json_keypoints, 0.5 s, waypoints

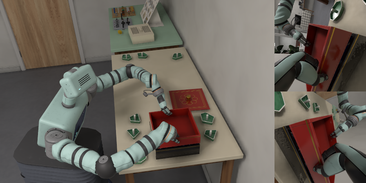R 679 -62 917, 48 13 -87, -27 96 -1, 2, tips 12 32 104, 17 46 105, 3 47 105. L 623 148 917, 49 13 -86, -25 97 0, 2, tips 14 -31 104, 19 -45 105, 4 -45 106. Base. Camera 723 -1069 1924, -18 80 -57, 98 16 -7
{"right": {"points": [621.2, -77.1, 1020.7, 682.3, -72.3, 917.0, 676.4, -51.3, 916.8], "thumb": [12.0, 32.1, 104.2], "index": [16.5, 46.2, 105.3], "middle": [3.4, 46.9, 105.0]}, "left": {"points": [564.2, 132.5, 1020.8, 620.4, 158.2, 917.3, 625.9, 137.2, 917.4], "thumb": [13.7, -31.0, 104.2], "index": [18.8, -45.1, 105.4], "middle": [3.5, -45.5, 105.8]}, "base": [0.0, 0.0, 0.000]}

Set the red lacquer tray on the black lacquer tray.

{"right": {"points": [620.1, -76.8, 1007.3, 680.9, -71.0, 903.6, 675.5, -51.8, 903.4], "thumb": [13.5, 50.2, 96.4], "index": [17.0, 34.4, 100.4], "middle": [3.9, 41.4, 102.1]}, "left": {"points": [563.9, 132.8, 1006.8, 620.3, 157.8, 903.4, 625.3, 138.4, 903.4], "thumb": [15.2, -49.1, 96.5], "index": [17.0, -33.7, 100.4], "middle": [4.1, -38.4, 101.9]}, "base": [-0.1, -0.2, 0.000]}
